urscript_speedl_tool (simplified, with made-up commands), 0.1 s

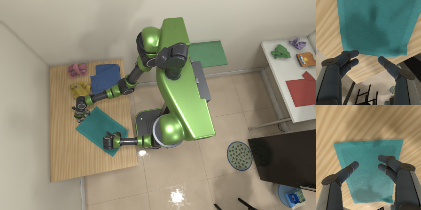R -486 1411 301, 1 100 0, 56 0 83, 44, tips 0 -31 146, 12 30 147, -12 30 146. L -212 1411 111, -8 99 -12, 56 14 82, 44, tips 0 31 146, 12 -30 147, -12 -30 147. Base. Camera 1524, 8 95 29, 100 -9 0

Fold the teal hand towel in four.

right: speedl(in_tool([-0.008, -0.001, 0.091, 0.00, 0.00, 0.00]), a=5)
right: rq_move(165)
right: set_thumb([0.000, 0.000, 0.000])
right: set_index([0.000, 0.000, 0.000])
right: set_middle([0.000, 0.000, 0.000])
left: speedl(in_tool([-0.001, 0.006, 0.084, 0.00, 0.00, 0.00]), a=5)
left: rq_move(165)
left: set_thumb([0.000, 0.000, 0.000])
left: set_index([0.000, 0.000, 0.000])
left: set_middle([0.000, 0.000, 0.000])
set_base([0.000, 0.000, 0.00])
